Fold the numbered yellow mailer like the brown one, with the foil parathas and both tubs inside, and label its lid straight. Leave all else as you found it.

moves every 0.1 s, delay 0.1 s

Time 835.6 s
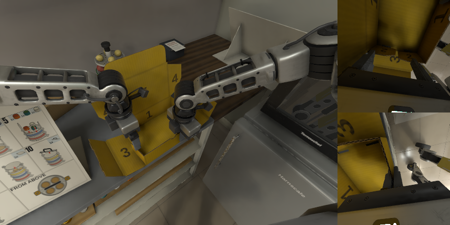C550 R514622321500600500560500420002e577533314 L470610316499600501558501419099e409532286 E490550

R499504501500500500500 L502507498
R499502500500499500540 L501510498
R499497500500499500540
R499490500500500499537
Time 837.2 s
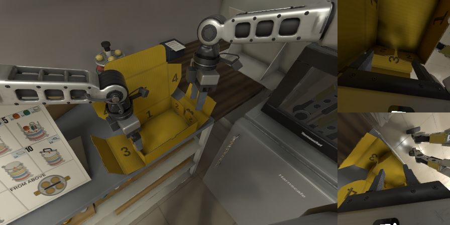C550 R527589337493598484512485402045e591519309 L471610316500600501561501420106e410532286 E490550

R529497530494519500500
R530499530494518501495e502502499
R530502530494518501500
R529506529495518500494
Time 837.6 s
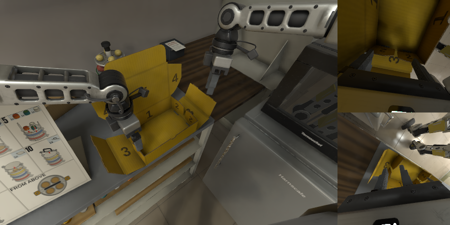C550 R540587349486596478484475404032e593521308 L471610316500600501561501420106e410532286 E490550

R526516525495518500500
R523525522494518501494
R516534515494518501500
R508539509494519500496
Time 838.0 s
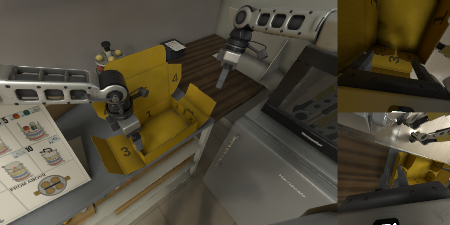C550 R551593360478594474459467415020e590527310 L471610316500600501561501420106e410532286 E490550

R503542504494519500500
R501541502495518501500
R501534502495518501500e492517500
R500524502495517500500e493512500
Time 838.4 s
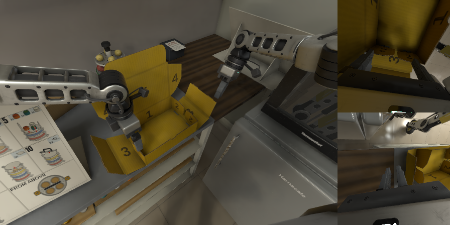C550 R554611362470591473438459433016e585538311 L471610316500600501561501420106e410532286 E490550

R500513502497511500500
R500505501
hold
hold
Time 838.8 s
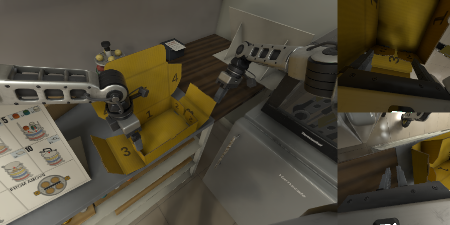C550 R554617363465590474428456446016e583542311 L471610316500600501561501420106e410532286 E490550

R490487492495500506518
R480477483490500512539
R475483480489500514500
R474497481489500514523
